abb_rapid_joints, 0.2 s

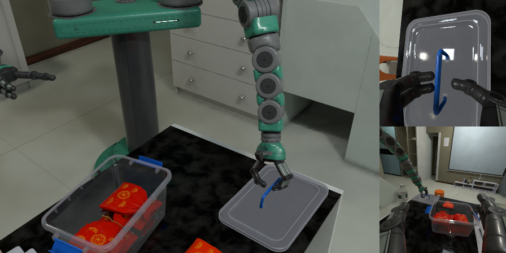R joints 30 21 24 26 46 24 -83, 577 -293 808, 56 82 -10, 83 -54 15, 126, tips 0 -75 146, 12 74 147, -12 74 147. L joints 30 30 -10 15 54 4 -23, 779 364 471, 41 -9 -91, -72 -64 -26, 27, tips 0 23 129, 12 -22 131, -12 -22 131. Camera 1625 -3 1273, -84 12 -53, 17 98 -4
T_ROB_R: MoveAbsJ [29.7,21.0,23.7,26.3,46.3,24.1,-82.8], vmax, fine, tool0;
T_ROB_R: g_MoveTo 126.1;
T_ROB_R: Set_thumb [0.0,-74.9,145.6];
T_ROB_R: Set_index [11.5,73.6,146.7];
T_ROB_R: Set_middle [-11.5,73.6,146.7];
T_ROB_L: MoveAbsJ [29.9,30.1,-10.0,14.9,53.8,3.9,-22.6], vmax, fine, tool0;
T_ROB_L: g_MoveTo 27.4;
T_ROB_L: Set_thumb [0.0,23.0,129.5];
T_ROB_L: Set_index [11.5,-21.5,130.9];
T_ROB_L: Set_middle [-11.5,-21.5,131.1];

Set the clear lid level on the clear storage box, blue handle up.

T_ROB_L: g_MoveTo 27.5;
T_ROB_L: Set_thumb [0.0,22.9,129.7];
T_ROB_L: Set_index [11.5,-21.4,130.9];
T_ROB_L: Set_middle [-11.5,-21.0,131.0];
